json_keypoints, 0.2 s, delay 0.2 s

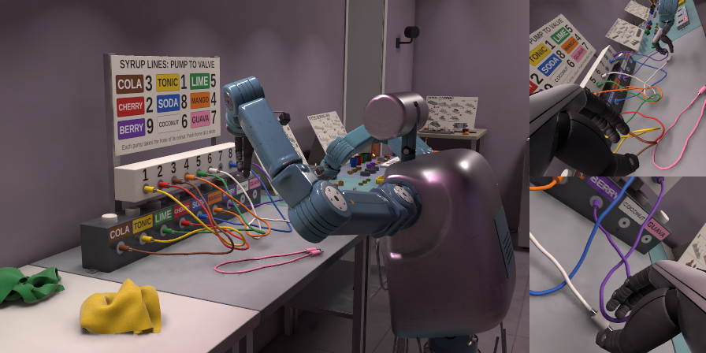R 493 -220 70, 1 -2 -100, 90 -44 2, 25, tips 16 27 125, 24 67 125, 7 67 126. L 423 369 288, 9 -17 -98, -58 79 -19, 25, tips 15 -27 124, 24 -67 126, 6 -67 125. Base. Camera -231 1576 520, 44 -88 -18, -89 -45 0
{"right": {"points": [492.1, -217.2, 189.7, 473.1, -209.9, 69.3, 513.5, -229.7, 70.1], "thumb": [15.7, 26.8, 124.7], "index": [23.6, 66.5, 125.3], "middle": [6.6, 67.1, 125.9]}, "left": {"points": [412.8, 390.0, 405.8, 410.3, 387.1, 283.8, 436.3, 351.3, 292.4], "thumb": [15.1, -26.6, 124.5], "index": [23.5, -66.7, 125.6], "middle": [6.2, -66.7, 125.3]}, "base": [0.0, 0.0, 0.000]}

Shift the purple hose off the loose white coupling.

{"right": {"points": [498.6, -223.1, 156.3, 478.6, -217.3, 36.0, 518.7, -237.0, 36.7], "thumb": [15.5, 26.9, 124.7], "index": [23.9, 66.8, 125.3], "middle": [6.6, 66.7, 125.8]}, "left": {"points": [413.0, 390.0, 405.7, 410.6, 387.0, 283.7, 436.5, 351.4, 292.3], "thumb": [15.2, -26.1, 124.7], "index": [23.5, -66.7, 125.7], "middle": [6.2, -66.2, 125.5]}, "base": [0.1, 0.0, 0.000]}
